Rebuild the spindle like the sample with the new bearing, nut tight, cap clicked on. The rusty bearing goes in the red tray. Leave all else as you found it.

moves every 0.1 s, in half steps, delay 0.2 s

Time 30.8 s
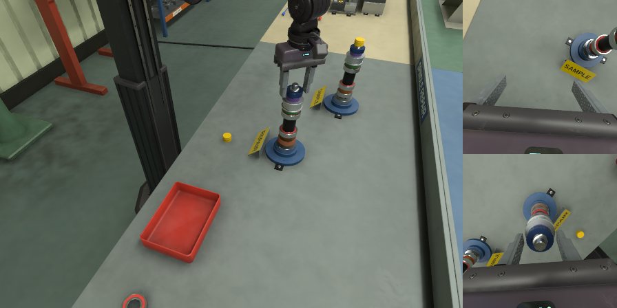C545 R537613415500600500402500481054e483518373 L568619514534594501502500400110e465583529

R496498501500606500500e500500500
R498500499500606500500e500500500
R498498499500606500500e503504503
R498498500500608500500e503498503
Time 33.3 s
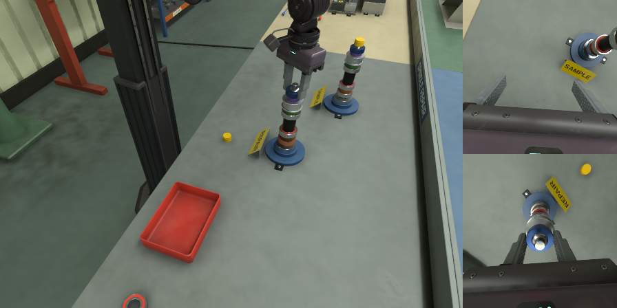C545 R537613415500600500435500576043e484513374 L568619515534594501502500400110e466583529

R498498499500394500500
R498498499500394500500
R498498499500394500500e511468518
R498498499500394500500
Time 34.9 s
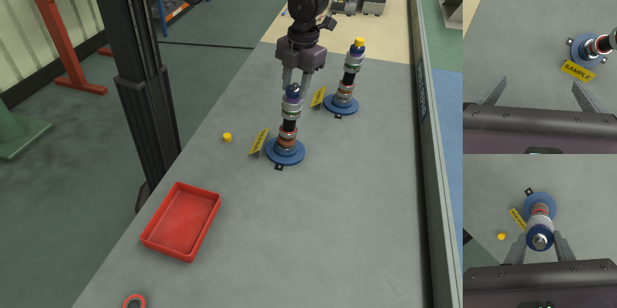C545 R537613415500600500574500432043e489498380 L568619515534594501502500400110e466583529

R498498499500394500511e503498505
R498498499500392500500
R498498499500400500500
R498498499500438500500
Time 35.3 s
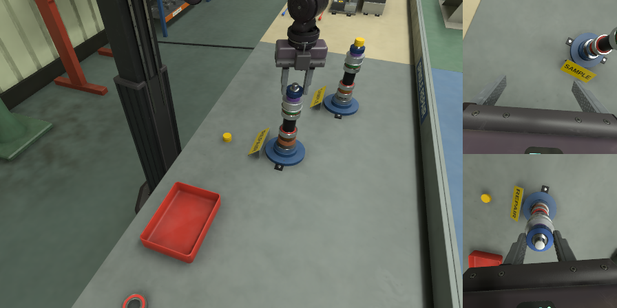C545 R537613415500600500600500508043e489497381 L568619515534594501502500400110e466583529

hold
hold
hold
R496500501500500500500
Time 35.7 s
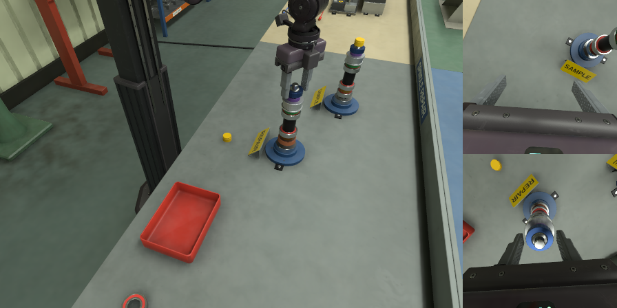C545 R537613415500600500585500553054e489494383 L568619515534594501502500400110e466583529

hold
hold
R498498499
hold
hold
hold
R496498499
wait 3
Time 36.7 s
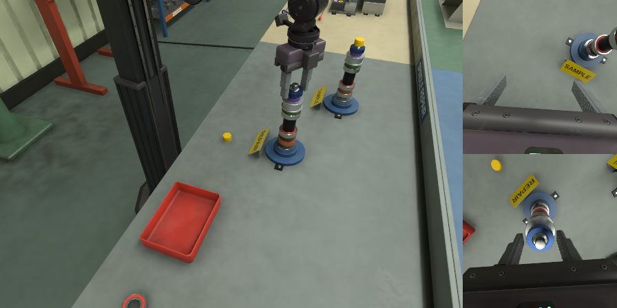C545 R537613415500600500585500553054e489494383 L568619515534594501502500400110e466583529

R498498500500546500500
R498500500500592500500
R496500499500606500500
R496498499500606500500
R498498500500606500500
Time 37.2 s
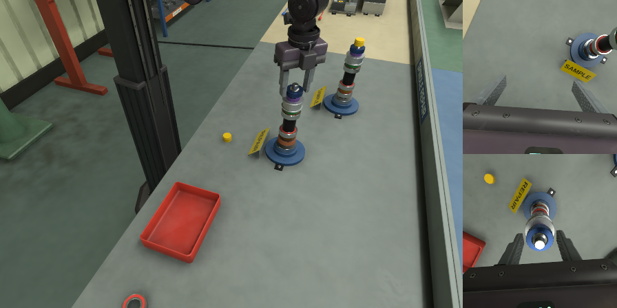C545 R537613415500600500598500521054e489497381 L568619515534594501502500400110e466583529

R498500500500606500500
R498500500500606498500
R498498500500606498500
R496498501500606500500
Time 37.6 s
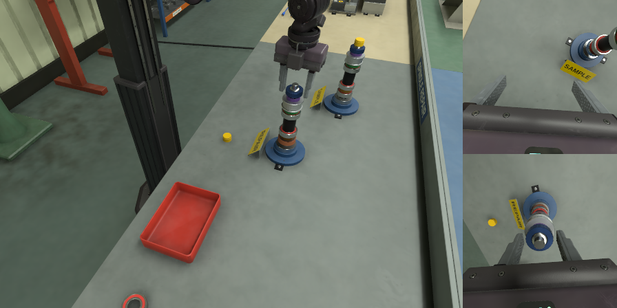C545 R537613415500600500582500443054e487504377 L568619514534594501502500400110e466583529

R496500499500606500500
R498500499500606500500
R498498500500608500500
R498498500500608500500e498522499
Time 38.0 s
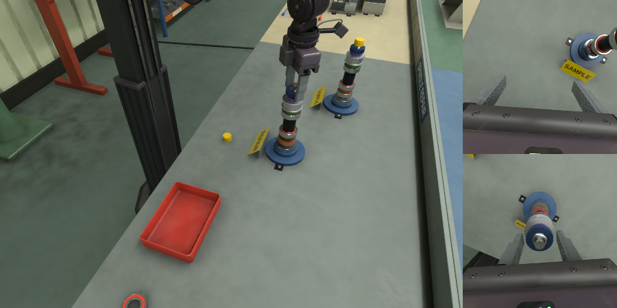C545 R537613415500600500515500401054e485511374 L568619515534594501502500400110e466583529

R498498500500606500500
R496498501500606500500e498512500
R496500501500606500500e503504503
R498500500500606500500e505500505
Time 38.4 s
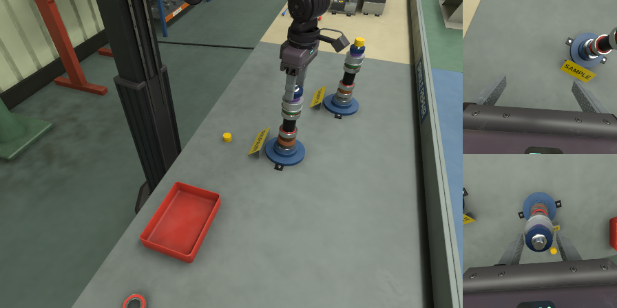C545 R537613415500600500438500422054e483517372 L568619514534594501502500400110e466583530

R498500500500606500500e503504503
R498496500500606500500e500500500
R496498499500608500500e500500500
R496498499500608500500e502496501
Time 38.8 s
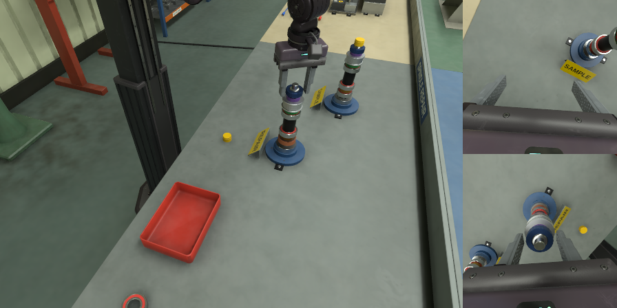C545 R537613415500600500400500492054e483518373 L568619514534594501502500400110e466583529

R498498500500606500500e503500503
R498500500500606500500e503502503
R498500500500608500500e503502503
R498498500500606500500
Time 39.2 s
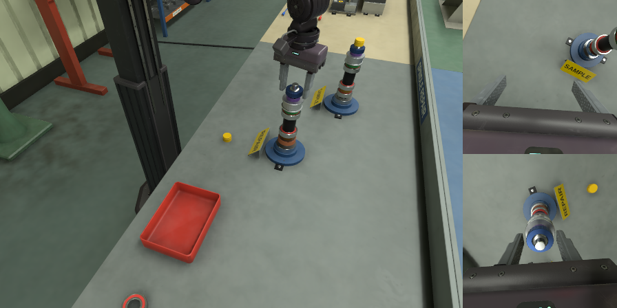C545 R537613415500600500426500567054e483517372 L568619515534594501502500400110e466583529

R498498500500606500460e503504503
R496500499500608500460
R498498500500600500460
R496500499500560500500e500510502
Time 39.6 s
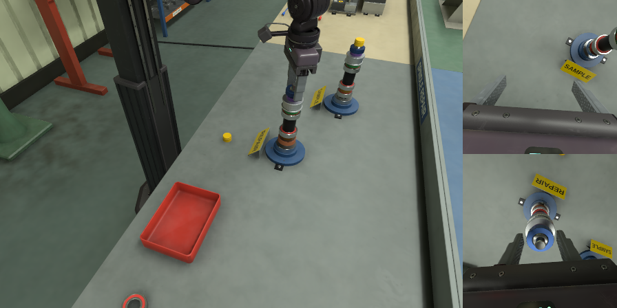C545 R537613415500600500498500600054e483518372 L568619515534594501502500400110e466583529

R496498499500520500460
R496498499500502500490
R496498499500500500490
R496498499500500500490
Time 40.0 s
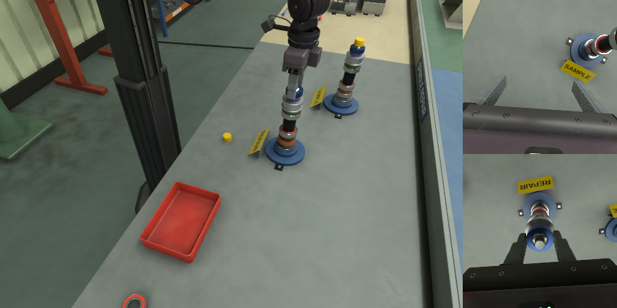C545 R537613415500600500544500590043e482520372 L568619515534594501502500400110e466583529

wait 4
R496498499500454500500
R496498499500408500500
R496498499500394500500
R496498499500392500500e510470508
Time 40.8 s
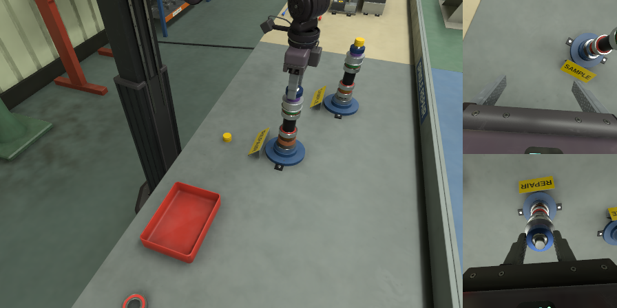C545 R537613415500600500532500595043e482519372 L568619515534594501502500400110e466583529

R496498499500392500500
R496498499500392500500
R496498499500392500500e511472510
R495498497500392500500
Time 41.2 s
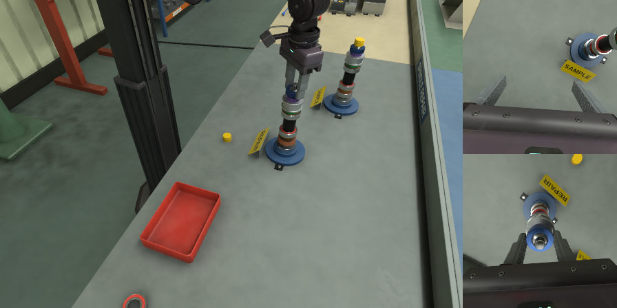C545 R537613415500600500453500588043e484514373 L568619515534594501502500400110e466583529

R495498497500392500500
R495498497500392500500e510468514
R497498497500394500500
R497498497500394500500
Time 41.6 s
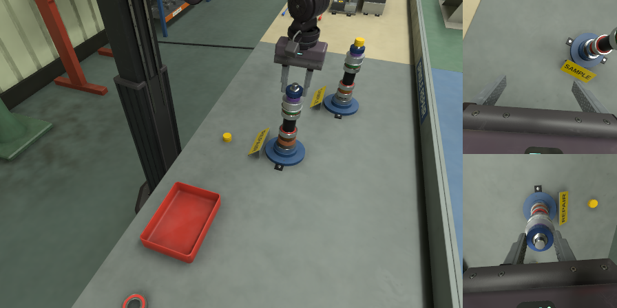C545 R537613415500600500403500525043e486508375 L568619515534594501502500400110e466583529

R497498497500392500500e512466522
R497498497500392500500
R497498497500394500500e508480516
R497498497500394498500e504492507
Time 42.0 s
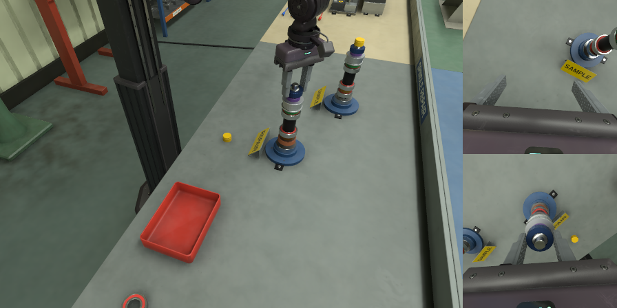C545 R537613416500600500410500456043e488500379 L568619515534594501502500400110e466583529

R497498497500392498500e500500500
R497498497500392500500e500506498
R498498499500394500500e500500500
R498498499500394500500e503498505
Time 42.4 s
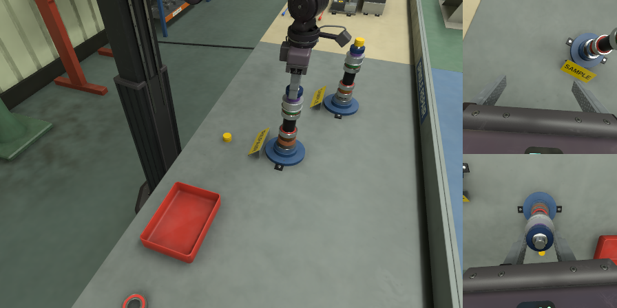C545 R537613415500600500482500402043e488497380 L568619515534594501502500400110e466583529

R498498499500392500500e500502498
R498498499500392500500e500498500
R498498499500394500500e503498505
R498498499500394500500e500504498
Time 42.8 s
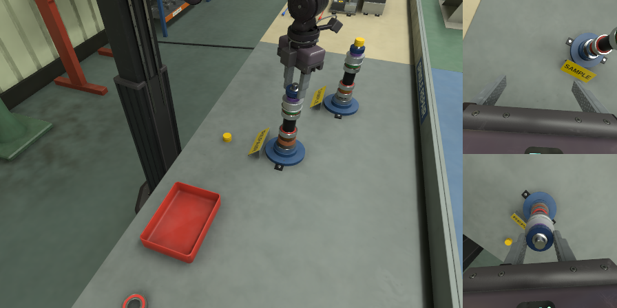C545 R537613415500600500559500420043e488498380 L568619515534594501502500400110e466583529

R496498499500392500500e500506498
R496498499500392500511e503500505
R496498499500392500500
R496498499500400500500
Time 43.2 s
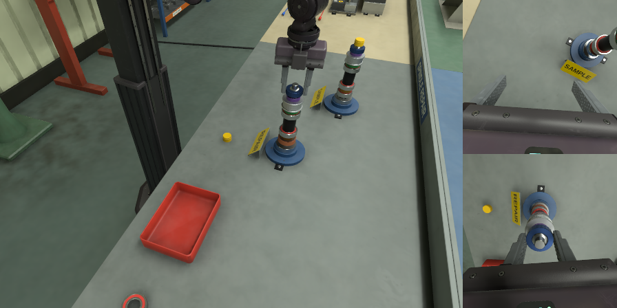C545 R537613415500600500599500488043e488498380 L568619515534594501502500400110e466583529

R496498499500438500500
R496498499500478500500
hold
hold
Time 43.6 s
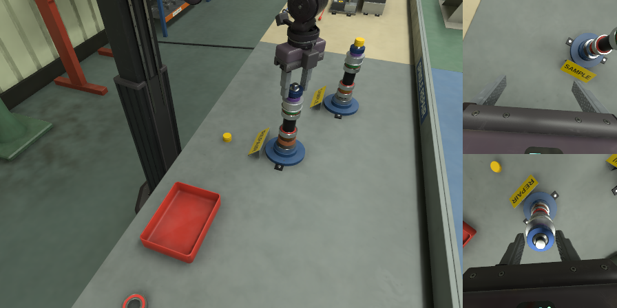C545 R537613415500600500585500553054e489494383 L568619515534594501502500400110e466583529

hold
hold
R498500499500544500500
R498500499500586500500
R498498500500600500500
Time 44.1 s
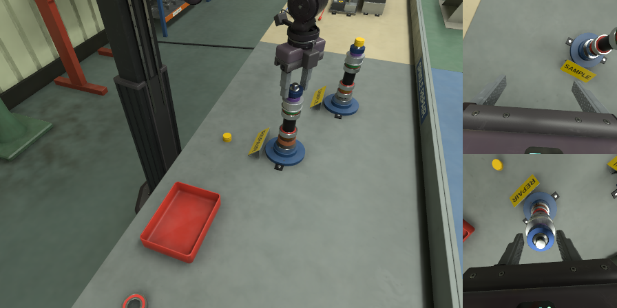C545 R537613415500600500584500554054e489493383 L568619514534594501502500400110e466583529

R498498500500600500500
R496500501500600500500
R496500499500600500500
R498498500500600500500
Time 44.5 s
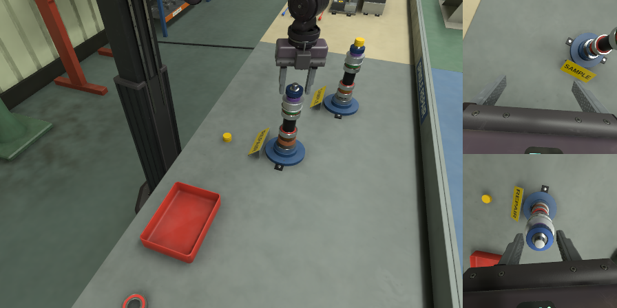C545 R537612415500600500599500487054e488500379 L568619515534594501502500400110e466583529

R498498500500600500500
R498498500500600498500
R498500499500600498500
R496500501500600500500e499522496
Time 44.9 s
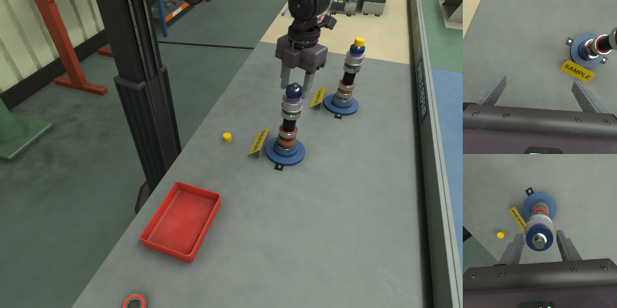C545 R537613415499600500562501421054e486507375 L568619515534594501502500400110e466583529

R496498501500600500500
R498498500500600500500
R498500499500600500500
R498498500500602500500
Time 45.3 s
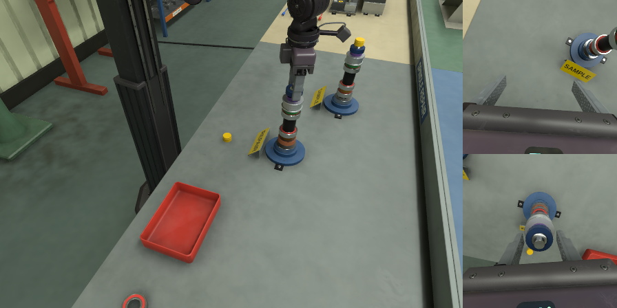C545 R537612415500600500490500401054e484512373 L568619514534594501502500400110e466583529

R496498501500602500500e500518502
R496500499500600500500e505502505
R498500499500600500500e505500505
R498498500500600500500e505498505
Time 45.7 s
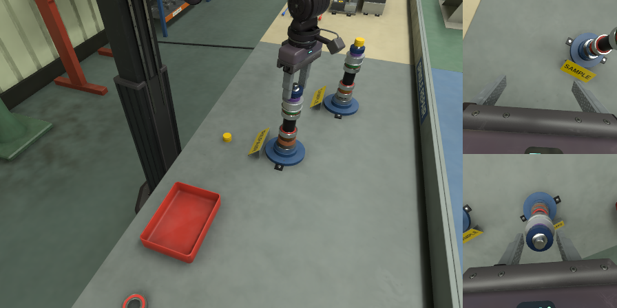C545 R537613415500600500423500436054e483518372 L568619514534594501502500400110e466583529

R496498501500600500500
R496498501500600500500e500500500
R496500499500600500500
R498498500500600500500e505498505
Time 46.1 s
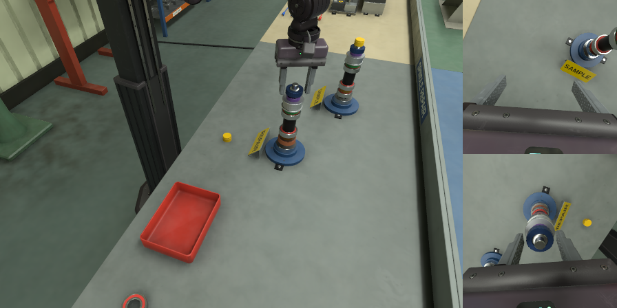C545 R537612415500600500400500508054e483518372 L568619515534594501502500400110e466583529

R498498500500602500460e505496505
R498498500500602500460e505498505
R496500499500594500460e500500500
R498498499500556500500
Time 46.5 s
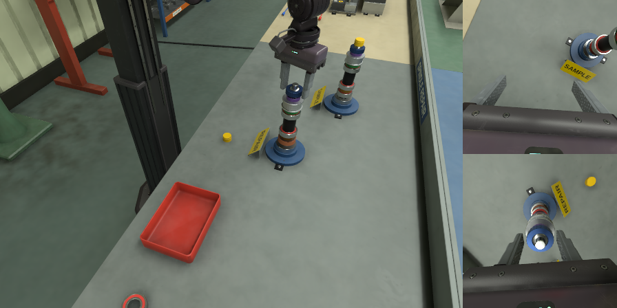C545 R537612415500600500434500575054e483517373 L568619515534594501502500400110e466583529

R498498499500520500460
R498498499500504500490
R498498499500500500490
R498498499500498500490
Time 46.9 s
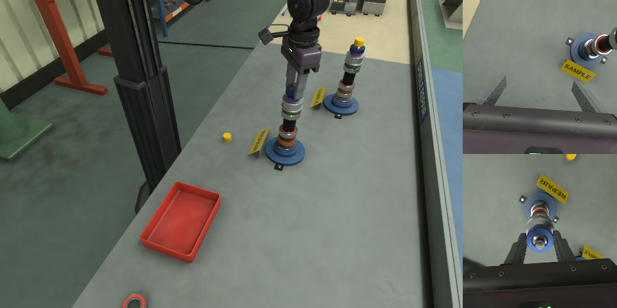C545 R536613415500600500474500596042e483518372 L568619515534594501502500400110e466583530

hold
hold
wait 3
R498498499500454500500
R498498499500408500500
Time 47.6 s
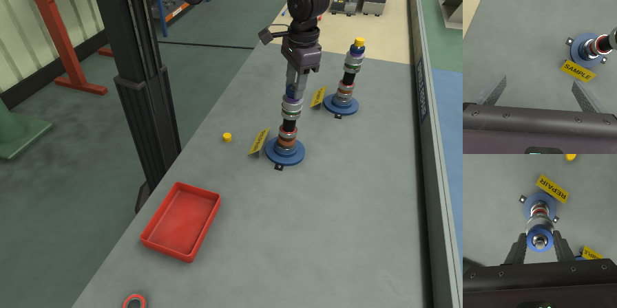C545 R536613415500600500473500596042e483518372 L568619515534594501502500400110e466583530

R498496499500392500500e511470510
R498496499500392500500
R498496500500392500500
R498496500500392500500e511466512
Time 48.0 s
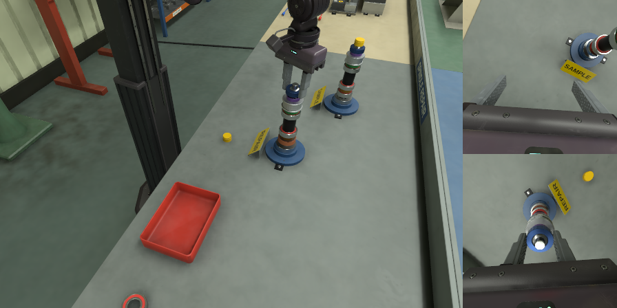C545 R537613415500600500427500568042e484514373 L568619515534594501502500400110e466583529

R498496500500390500500
R496496501500390500500
R496496499500392500500
R496494499500392500500e508468515
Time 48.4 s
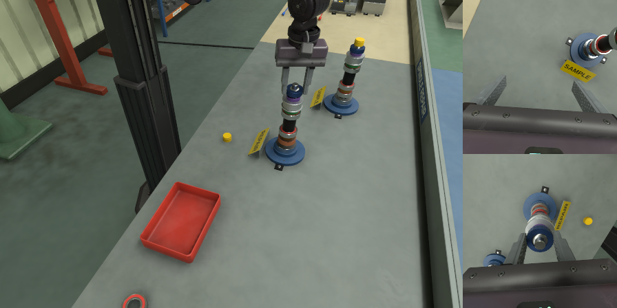C545 R537613415500600500400500492042e486507375 L568619514534594501502500400110e466583529

R496494499500390500500
R496494499500390500500e510462522
R496494499500392500500e505478513
R496494499500392500500e501490504
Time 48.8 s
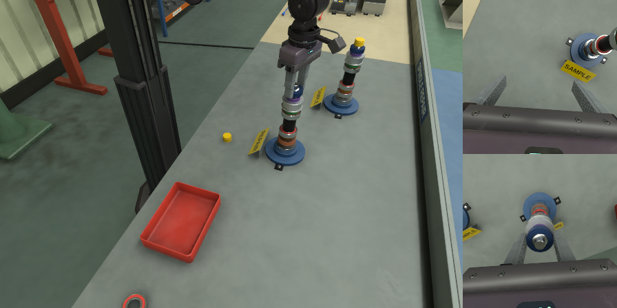C545 R537613415500600500440500420042e487500378 L568619515534594501502500400110e466583529

R496494499500392500500e500494502
R495494497500392500500e500500500
R495492497500390500500e500504498
R495492497500392500500e500496502
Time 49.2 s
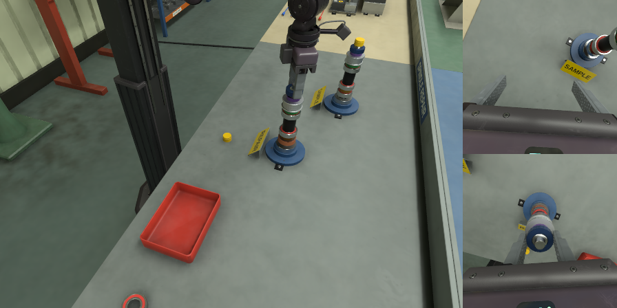C545 R537612416500600500518500402042e488497380 L568619515534594501502500400110e466583529

R495496497500392500500e503500505
R495500497498390500500e502506501
R495498497498390500500e503502503
R495498497500392502500e500500500
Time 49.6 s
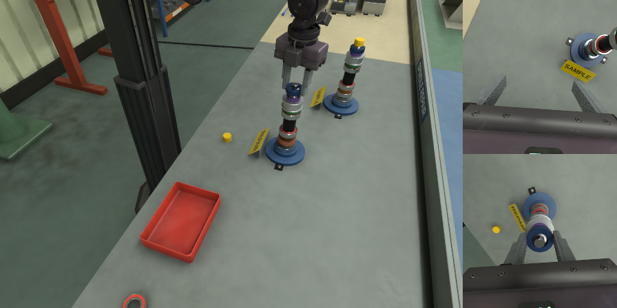C545 R537611415501600500579500439042e488496380 L568619515534594501502500400110e466583529

R495498497500392500500
R495498497500400500500
R497498497498438500500
R497498497498478500500
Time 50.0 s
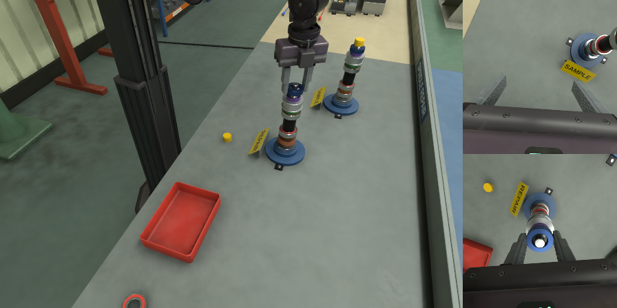C545 R537611416500600500596500528042e488495381 L568619515534594501502500400110e466583529

hold
hold
R497476497
R498454499
